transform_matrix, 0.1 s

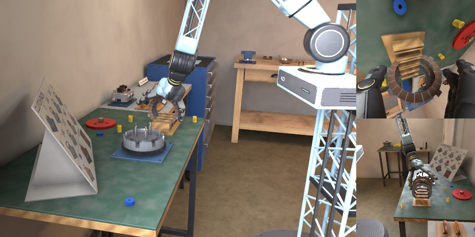R 623 -224 949, 21 -55 -81, 89 -23 39, 143, tips 0 -85 177, 30 106 171, 0 81 179, -30 106 172. Base. Camera 664 1191 1353, -7 -95 -30, -100 6 3
matrix: 0.402 0.890 0.214 0.623 0.805 -0.232 -0.546 -0.224 -0.437 0.392 -0.810 0.949; gripper: 0.143; thumb: 0.000 -0.085 0.177; index: 0.030 0.106 0.171; middle: 0.000 0.081 0.179; ring: -0.030 0.106 0.172
base: 0.000 0.000 0.000

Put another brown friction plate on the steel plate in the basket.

matrix: 0.400 0.891 0.214 0.624 0.805 -0.230 -0.547 -0.224 -0.438 0.391 -0.810 0.951; gripper: 0.129; thumb: 0.000 -0.070 0.181; index: 0.030 0.100 0.174; middle: 0.000 0.057 0.183; ring: -0.030 0.108 0.170
